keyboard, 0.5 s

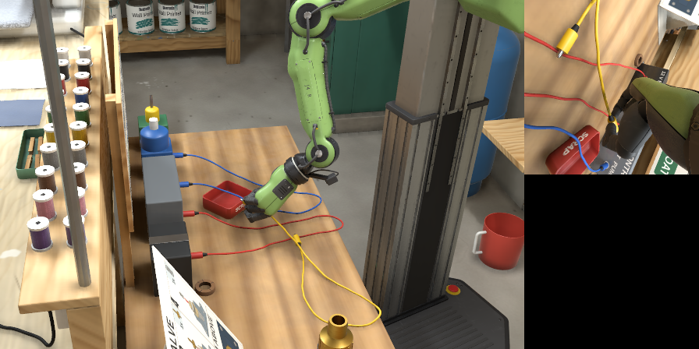R -10 882 1264, -65 54 54, -40 36 -84, 3, tips 18 34 106, 18 58 108, 7 45 62, -10 43 55. Base. Camera 949, 1 53 85, 100 -2 0

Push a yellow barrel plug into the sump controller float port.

> a55 w12 i11 q16 l4 x3 thumb 0 1 0 index 1 -1 -1
